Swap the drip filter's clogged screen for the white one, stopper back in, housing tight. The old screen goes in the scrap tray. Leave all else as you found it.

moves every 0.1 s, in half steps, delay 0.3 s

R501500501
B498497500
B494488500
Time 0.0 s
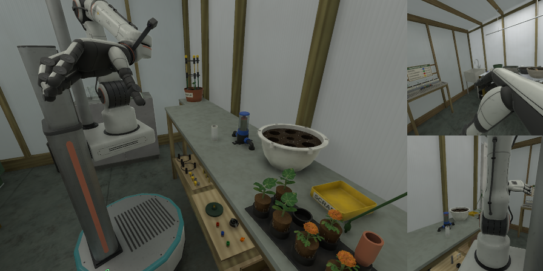C524 R444518352531561427428465440136t521485675i530648677m506649678r482650673l460647646e378457489

B488476500
B483464500
B478455500
B475449500
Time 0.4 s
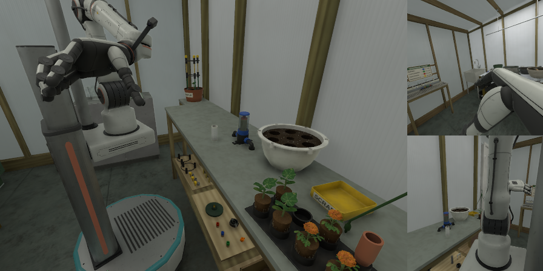C524 R445517350531561427428465440136t521484675i530648677m506649678r482650673l460647646e378457487

B472445500
B472445501
B473446501
B476450500
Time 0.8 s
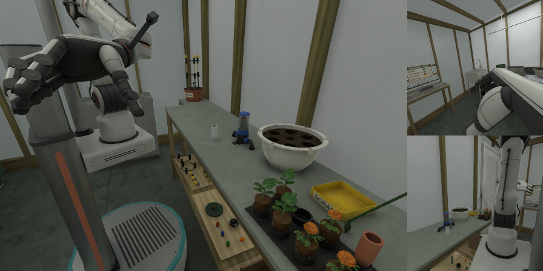C524 R450518327531561427428465440136t521484675i530648677m506649678r482650673l460647646e383457467

R500498503 B479457500
B483466500
B488477500
B494489500
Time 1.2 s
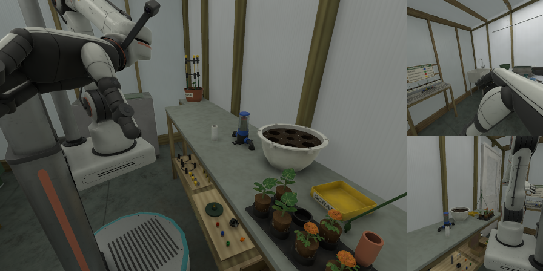C524 R457518302531561427428465440136t521484675i530648677m506649678r482650673l460647646e389457441

hold
hold
hold
hold
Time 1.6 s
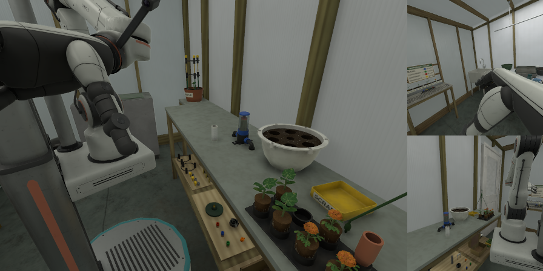C524 R459518292531562428428466440136t521484675i530648677m506649678r482650673l460647646e392457430

hold
hold
hold
hold
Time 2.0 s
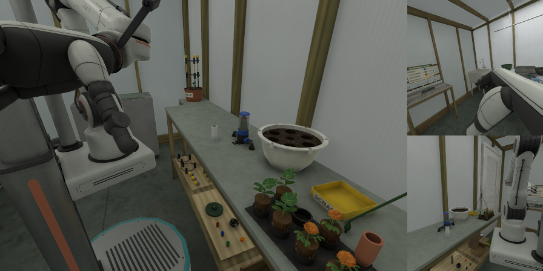C524 R458518293531561427428465440136t521484675i530648677m506649678r482650673l460647646e392457430

Ri501500500m501500500r500482502l500495503
Ri503500500m502500500r500445491l503462510
Ri503500500m503500500r502414454l509421491
Rr504430429l510416449
Rr502469438l505451434
Ri501500500r501494471l501490454
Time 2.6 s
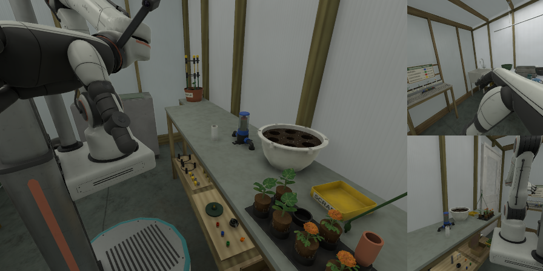C524 R458518293531561427428465440136t521485675i532648677m507649678r482609670l462622655e392457430

Rr501499493l501501484
Rt500501500i500497501m500499500r501500494l501501493
R514502511503500497500t500506502i500491501m500493500
R533504527506502492500t500511501i500486501m500488500
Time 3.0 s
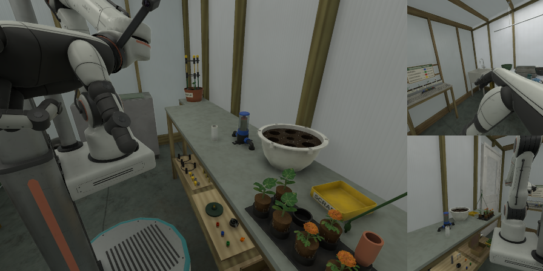C524 R458518293531561427428465440136t521484675i533648677m509649678r485557600l469555590e392457430

R558508544508504486500t500515501i500488500m500488500
R579512559513504482500t500512500i500490500m500488500
R593516571516504479500t500510500i500489500m500488500
R600516575517504477500t500511500i500489500m500488500
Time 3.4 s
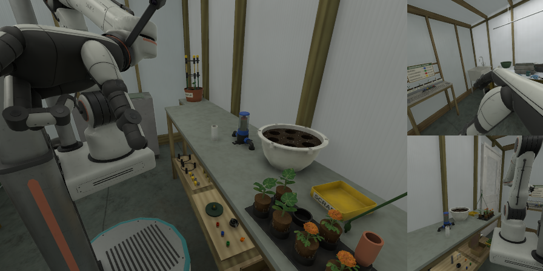C524 R463518297533562428426470440123t521493677i534636678m509640678r486557594l470555585e391457429

R602518579518504476500t500512500i500490500m500488500
R600518581520504477500t500510500i500489500m500488500
R595518583520502477500t500510500i500490500m500488500
R591520588520502480500t500509500i500496500m500495500
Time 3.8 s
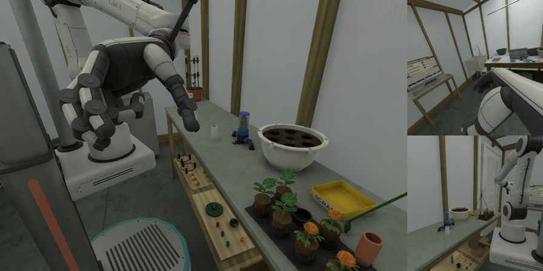C524 R483521313540563433420489442094t522508677i533622678m509625678r486557594l470555585e394455420

R583522595520502483500t500502500i500497500m500496500
R579524599523502486500t500502500
R572524603523502489500t500502500i500497500m500497500r500500499
R565526607523500492500t500499500i500499500m500499500
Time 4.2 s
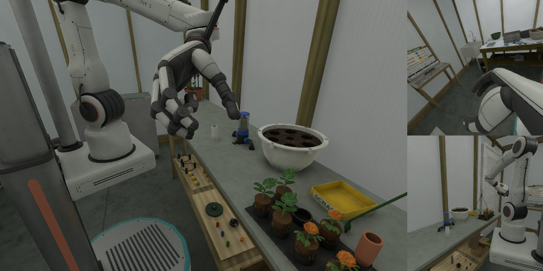C524 R501525329546564439417507445072t522519677i533612678m509613678r486557594l470555585e403453414

R561528609523500492500t500501500
R558528609524500493500i500501500
R558528609523500494500
R559528610523500494500
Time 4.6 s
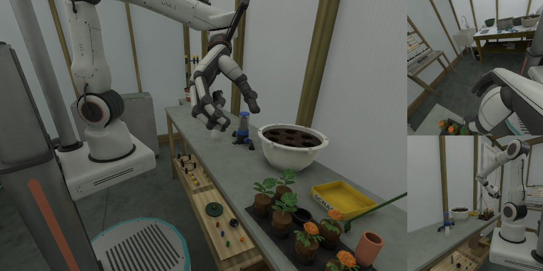C524 R518532355550570448416523450069t522520677i533610678m509611678r486557594l470555585e413453413

R555528612523500494500
R551526613523500494500
R544524615523500497500
R538526617523500500500
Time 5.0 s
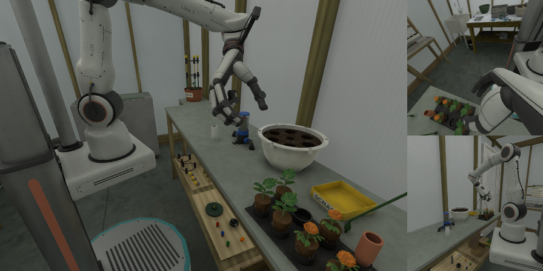C524 R531538379552575458416534457068t522521677i533611678m509611678r486557594l470555585e425455414

R530526620521500501500
R521524623523498503500
R513522623521498504500
R506522624521498507500
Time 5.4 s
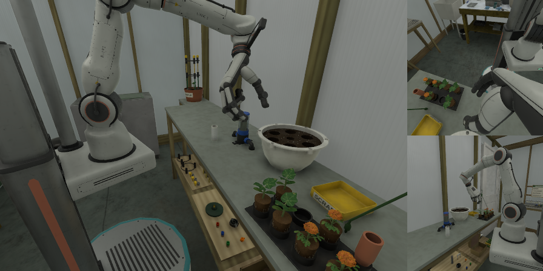C524 R540544405551580469416540464068t522521677i533611678m509611678r486557594l470555585e435458419

R503522624520498508500
R501522623520498508500
R501522623520498508500
R500522624521498510500
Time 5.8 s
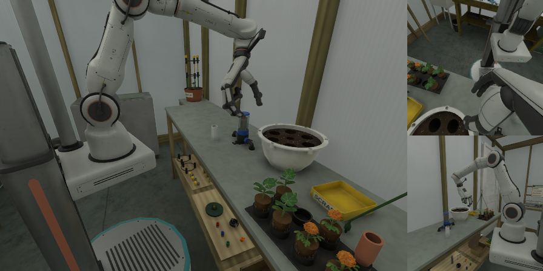C524 R542549429548585479414541469068t522521677i533611678m509611678r486557594l470555585e444462425

R500522624520498508500
R501522620521498507500
R500520619521498507500
R501518609518498507500
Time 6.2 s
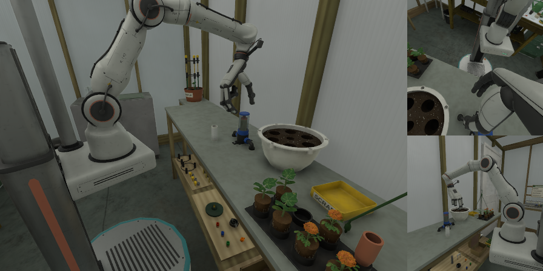C524 R542555460540591491411537475068t522521677i533611678m509611678r486557594l470555585e452468433

R501516589517498506500
R501512561513498504500
R500504531
R500500511
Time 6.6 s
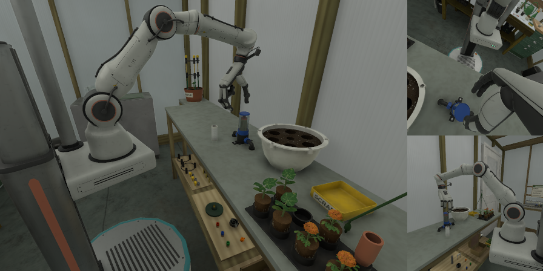C524 R542560485534594503408534479068t522521677i533611678m509611678r486557594l470555585e460476443

R500498500504500499500
hold
hold
hold
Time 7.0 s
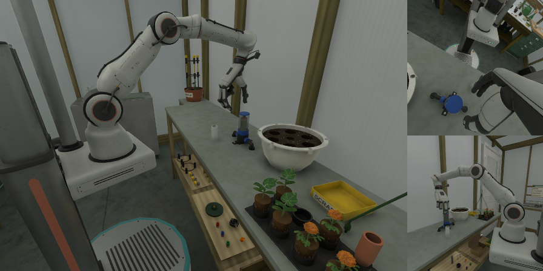C524 R542561492533594506408534479068t522521677i533611678m509611678r486557594l470555585e463480446

hold
hold
R497496497
hold
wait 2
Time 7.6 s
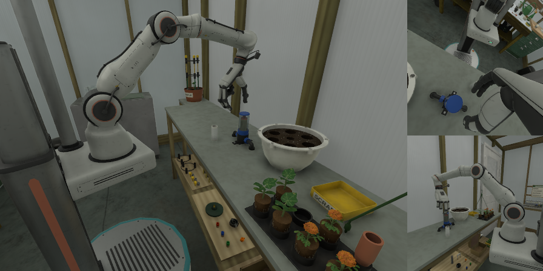C524 R542561492533594507408534480068t522521677i533611678m509611678r486557594l470555585e462480446

R517506483500508500500t500499500i500501500m500502500
R533518467500516500500
R540538460500518500500
R534554466500516500500
R518564479500510500500
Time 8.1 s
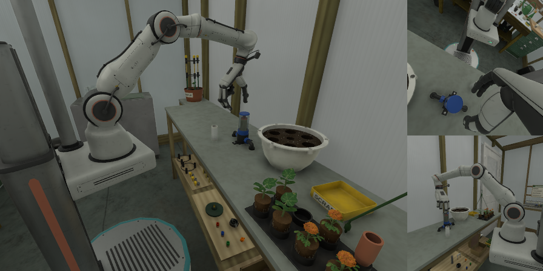C524 R543561491534594507408534482069t522521677i533611678m509611678r486557594l470555585e463480445

R504566490
R497556500
R497544500
R499522499
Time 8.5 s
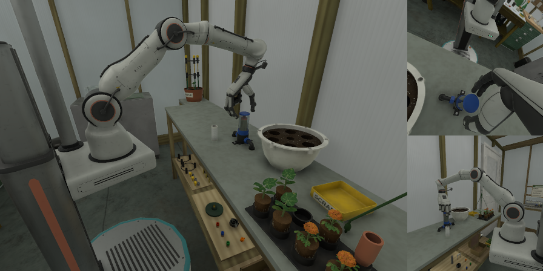C524 R551572484533594502406533493070t521521677i533612678m509613678r486557594l470555585e469485444

hold
R497496500
hold
hold
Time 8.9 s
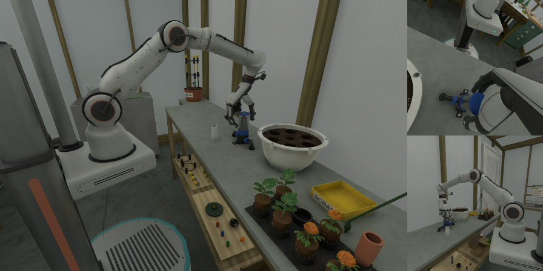C524 R551582484534594502406534493070t521521677i533612678m509613678r486557594l470555585e470487444

hold
R497476494500498500500t500505500i500495500m500495500
R496456493500496500500
R497464494t500505500i500494500m500495500
R499488496500496500500t500504500i500494500m500495500
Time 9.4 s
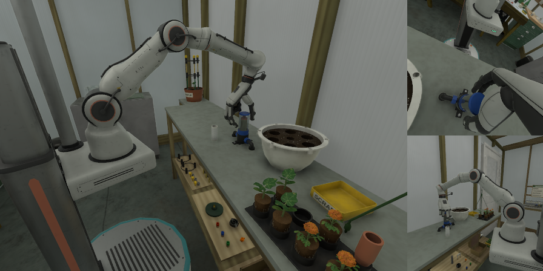C524 R551582484534594503406534493070t521521677i533612678m509613678r486557594l470555585e470486444

R500500497500494500500t500504500i500494500m500495500
R499500499500490500500t500504500i500494500m500495500
R497498497500478500500t499500500i500499500m500495500
R499498496500462500500m500495500
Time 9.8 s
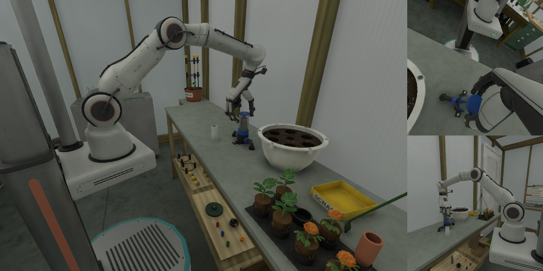C524 R550576483534594504407534490058t522526677i533605678m509606678r486557594l470555585e469484443

R500498494500442500500t500506499i500496499m500498499
R501498493499426499500t501518497i499490498m500495498r500501497l500501497
R503498492500408497500t502528494i499485497m500491496r500500496l501501496
R506498492501396499500t500529493i499484496m500490496r500500496
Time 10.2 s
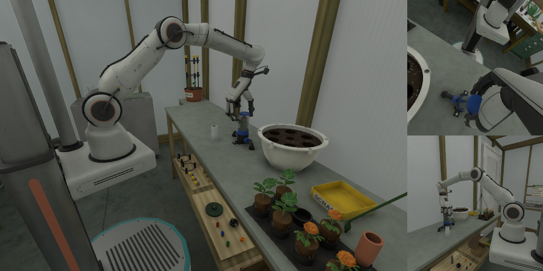C524 R550576483533594508408534478054t522527677i534602679m508602678r486557594l470555585e468484444

R507498493499388499500t494527493r499500496l501501496
R507498499500386497500t489526494m501489497r499500496
R506498500501386496500t487526493r500500496l501501497
R504500501501386496500r500501496l500501497
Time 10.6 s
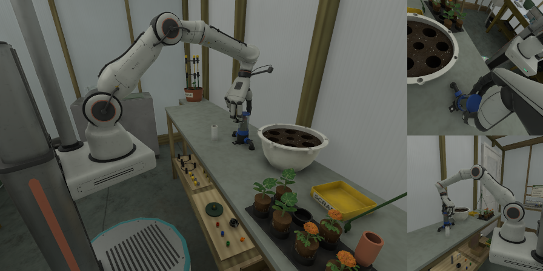C524 R551576482519594529444534424048t531531677i534600678m508600677r486557590l470556581e464480444

R501500504503388497500
R499500504504388499500i498488497r500501496l500501497
R496500504507392499500
R496500504507396499500t499527494i498487497r500501497l500501497
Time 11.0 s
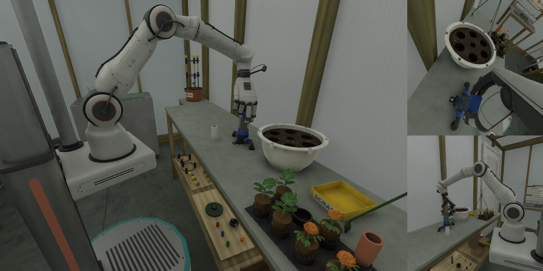C524 R552576482491594532520533408048t526530677i534599677m509601677r486558585l470557577e459475442

R494500503506404500500
R493500501506412503500r499502498
R493500501507416504500
R493500501507420504500t496525494r499502499
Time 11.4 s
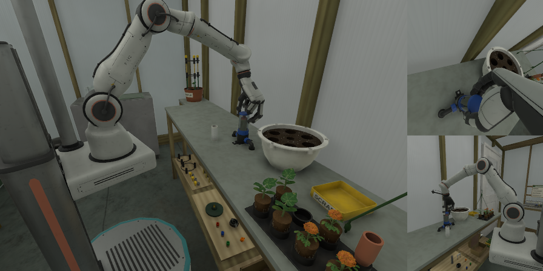C524 R552576483471594515581533452048t525531676i534600678m509602677r486558581l469558574e455471438

R493500501507424504500
R493500501506424506500
R494500500503426506500
R493500499503426506500
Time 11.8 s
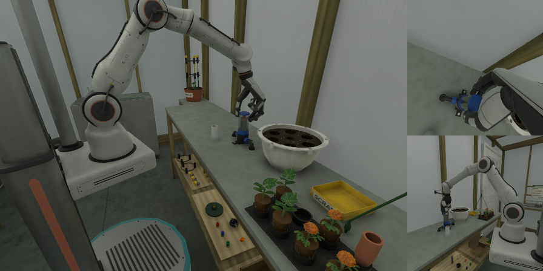C524 R552575484468594494594533511048t527532677i535600678m509602677r486560580l469559573e454469435

R493500499501426507500
R493500499501424507500
R493500499501422507500
R493500499500418506500
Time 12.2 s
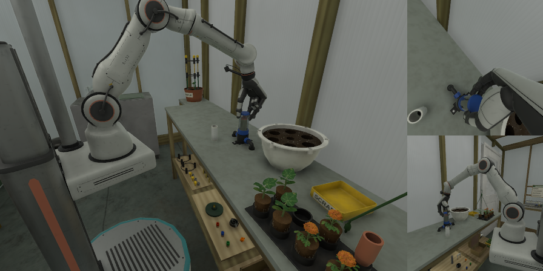C524 R551575484477595477572533561048t526532677i534600678m509602677r485561580l469559573e456470434

R493500499499416507500
R493500499497416506500
R494500497497414506500
R493498496499410504500
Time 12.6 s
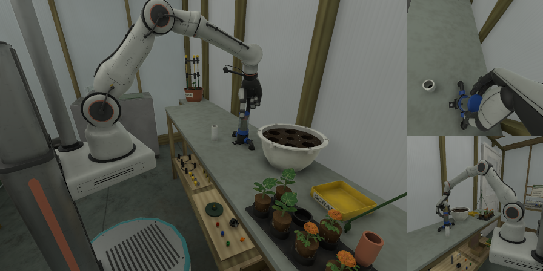C524 R551575484494594468525533591048t526531677i534600678m509602677r485561580l469559573e461474435

R493498496497408503500
R494498497496408501500
R496498496494408503500
R497498497496424501500
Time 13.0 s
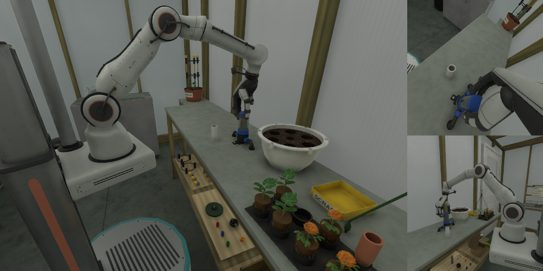C524 R550576483515594470464533587048t526531677i534600678m509602677r485561580l469559573e466478437

R496500499496442501500
R497498500494468500500
hold
R499500504496498499500t496526493
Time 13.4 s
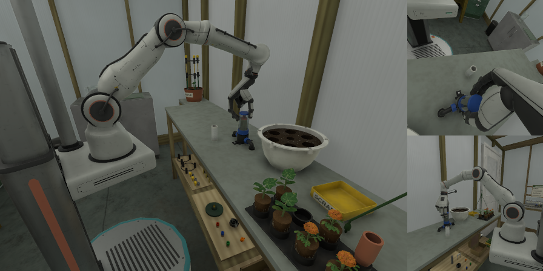C524 R550575483530594485418533547048t526531677i534600678m509602677r485561580l469559573e469483440

hold
hold
R499498499500500500500
hold
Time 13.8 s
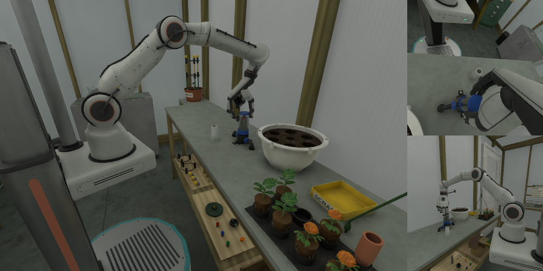C524 R550575483531594489412533534048t526531677i534600678m509602677r485561580l469559573e470484441

hold
R497498503
R499498499500500500500
hold
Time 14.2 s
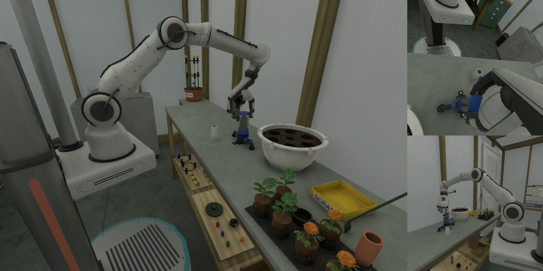C524 R550575482530595490411532533048t524532676i534599678m509602677r485561580l469559573e470484441

hold
Rt500525494
hold
R499498499500500500500
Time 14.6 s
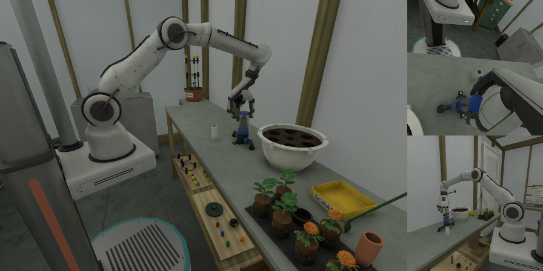C524 R550575482530595491411531533047t523532676i534599678m509602677r485561580l469559573e470485441

hold
hold
hold
R499498504496504496500t500515497i499492499m500492498r501500500l499500500
R499500510494508494500t500503500i500499500m500498500
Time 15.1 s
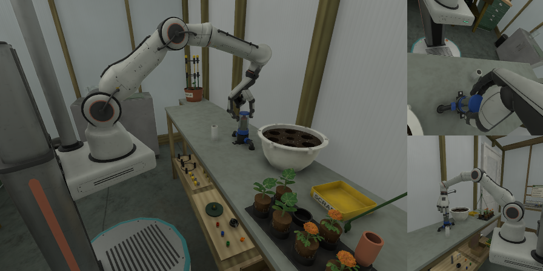C524 R550575482529595491411530533047t523532676i534599678m509602677r485561580l469559573e471485441

R499500510496508493500t500499500i500501500m500501500
R500500506499504496500t499499500i500502500m500502500
Rt498499500i499502500m500502500
R501498501499504499500t498499500i499502500m500503500r499500500l501500500
R499498501499510499500t498496499i499507499m500506500r499499502l501500502
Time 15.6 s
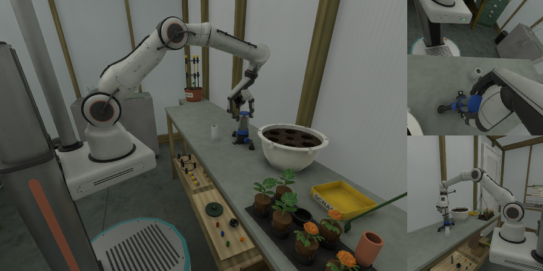C524 R550575483531594487413533536051t525529677i535600678m509602677r486561580l468559572e470484441

R499498501500520500500t498495499i499508499r499499505l502496504
R500498500500538500500t498496499i500506500m500502500r500496507l502496506
R501496501501556499500t499499501i500501501r500498509l501498507
R503498503500574497500r500500506
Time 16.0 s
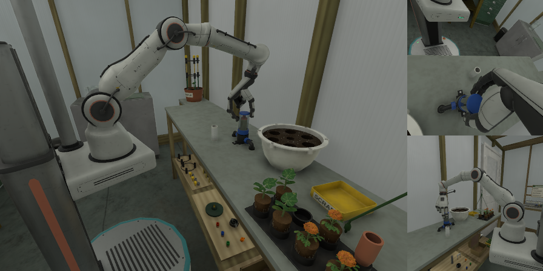C524 R551576483531594485415534539057t523527677i534604678m509607677r486560580l468559573e470485442

R506498503499588499500r500501505l501500503
R506498503500594500500t500501500r500500503l501500502
R506496500501594499500l501500503
R504498499501592496500r500499502
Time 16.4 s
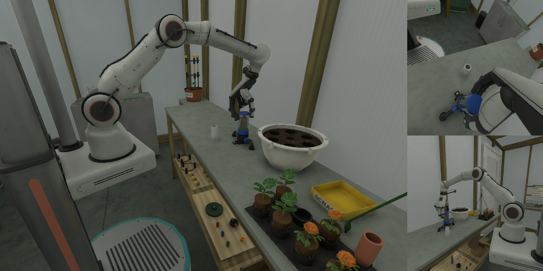C524 R551575484523594474437535570064t521523677i534609678m509609677r486558590l469556581e469483440

R506498497501588496500
R506498497500586497500
R504498496500584497500
R504498496500582497500
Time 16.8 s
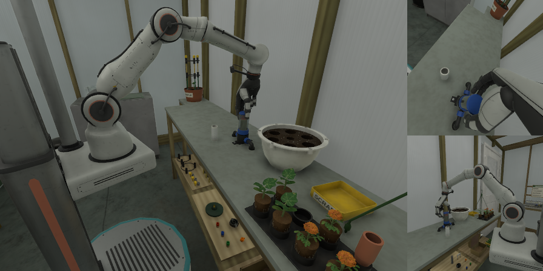C524 R551576484503594465489535593063t522524677i534609678m509609677r486558593l470555584e465478437

R504496493500580497500
R503498494500578497500
R503498494497578497500
R501498493497576497500
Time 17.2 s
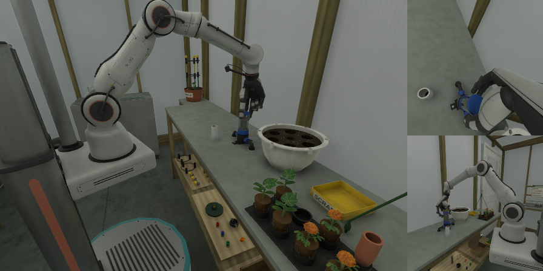C524 R551576484479594472554535576063t522524677i534609678m509609677r486557594l470556584e460473435

R501498493497576497500
R500498492497580497500
R497500492497580500500
R497498492497582500500
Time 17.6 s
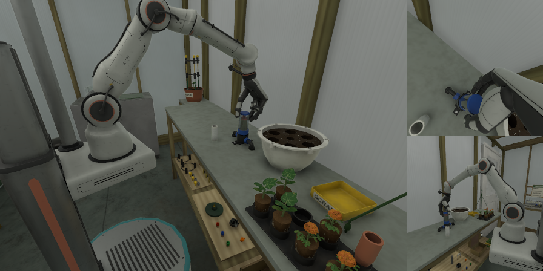C524 R552576483467594488588535533063t522524677i534609678m509609677r486557594l470556584e456470434

R497498492497590500500
R494498492497596500500
R493498493496604501500
R490500493496608501500
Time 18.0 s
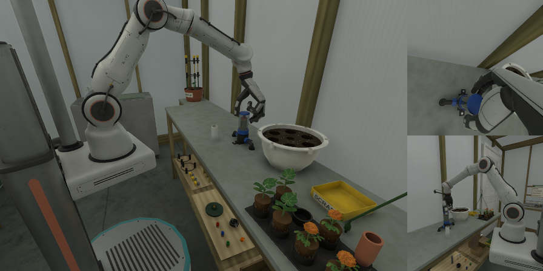C524 R552575483467594510591535477063t522524677i534609678m509609677r486557594l470556584e454470436

R490502496496612501500
R489500497496614501500
R489500497497614503500
R489500500499616501500
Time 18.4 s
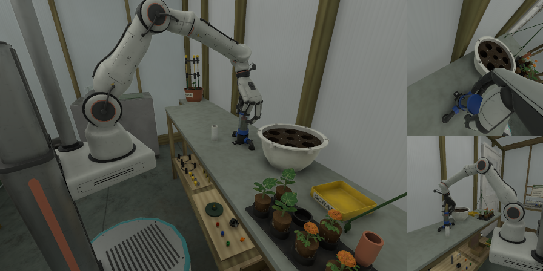C524 R552575483480594529557535426063t522524677i534609678m509609677r486557594l470556584e456472439

R490500501499614501500
R492500503500612503500
R493500504500610503500
R494498506501608501500
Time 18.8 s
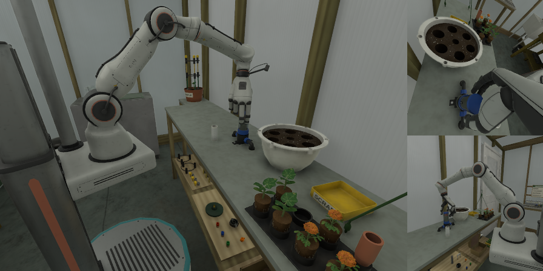C524 R551575483512594533471535411063t522524677i534609678m509609677r486557594l470556584e462478443

R494498506501592501500
R494498503501568501500
R497500500501540501500
hold
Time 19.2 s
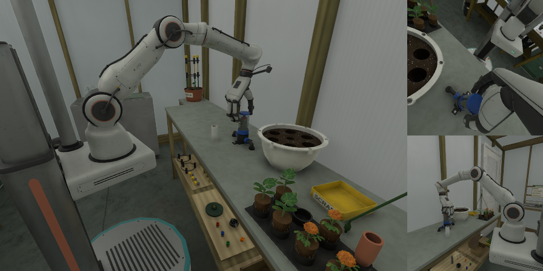C524 R551575483532594513414535462063t522524677i534609678m509609677r486557594l470556584e468484444

R499498499
hold
hold
hold
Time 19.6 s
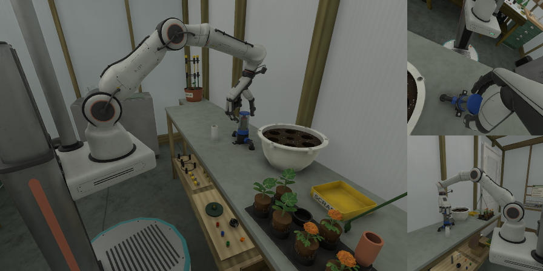C524 R551576483534594501406534493063t522524677i534609678m509609677r486557594l470556584e469485444

R499498499500498500500t500505500i500495500m500496501
R499498499501496499500
R499498499501494499500t500505500i500494500m500495500
R499498499500492500500t500504500i500494500m500494500
R499498499500484500500t499500500i500499500m500499500
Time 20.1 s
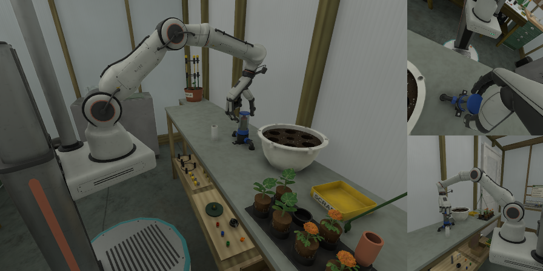C524 R551576483534594503406534492059t522526677i534606678m509607678r486557594l470556584e469485443

R499498496500470500500t500507499i499496499m500497499r500500499l500500499
R500498494500446500500t500515497i499493498m500494498r500500496l501500496
R501498493500426500500t501521496i499490498m500491497
R503498492500408500500t500520496r500500496l501501496
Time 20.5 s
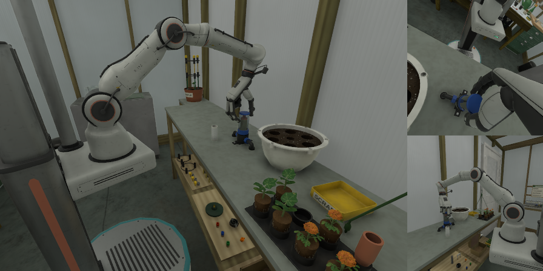C524 R551576483534594505407534486053t522529677i534603679m509603679r486557594l470556584e469484444

R504498493501394499500t500520496i499489498m500490497r500500496l501501496
R507498493501388499500r500500496
R507498496500388497500r500501496l500501497
R508498497500388497500r500501496l500501497
